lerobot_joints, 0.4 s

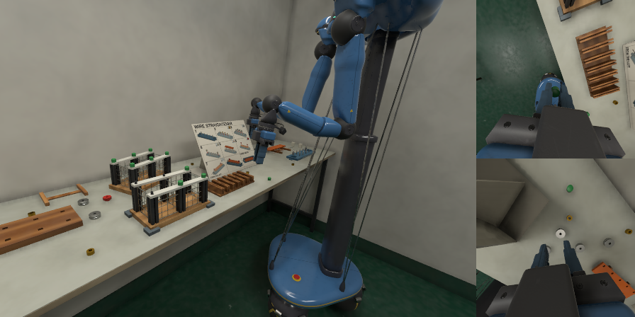R joints 16 3 102 3 -102 -37, 457 -308 150, 7 4 -100, 38 -92 -1, 32. L joints 19 -15 126 -2 -102 11, 347 314 180, 13 8 -99, 50 -86 0, 17. Torso joints 820. Base. Camera 286 1151 439, 16 -94 -30, -98 -19 7
{"right_j1.pos": 15.6, "right_j2.pos": 3.4, "right_j3.pos": 102.0, "right_j4.pos": 3.4, "right_j5.pos": -102.2, "right_j6.pos": -37.2, "right_grip.pos": 34, "left_j1.pos": 18.7, "left_j2.pos": -15.3, "left_j3.pos": 125.8, "left_j4.pos": -1.9, "left_j5.pos": -101.8, "left_j6.pos": 11.0, "left_grip.pos": 18, "t1.pos": 819.9, "forward.pos": 0.0, "left.pos": 0.0, "turn_left.pos": 0.0}

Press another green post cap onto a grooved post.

{"right_j1.pos": 18.1, "right_j2.pos": 14.4, "right_j3.pos": 79.9, "right_j4.pos": 5.2, "right_j5.pos": -89.3, "right_j6.pos": -44.1, "right_grip.pos": 34, "left_j1.pos": 18.8, "left_j2.pos": -15.3, "left_j3.pos": 125.8, "left_j4.pos": -1.9, "left_j5.pos": -101.8, "left_j6.pos": 11.0, "left_grip.pos": 0, "t1.pos": 819.9, "forward.pos": -0.1, "left.pos": 0.0, "turn_left.pos": 0.0}
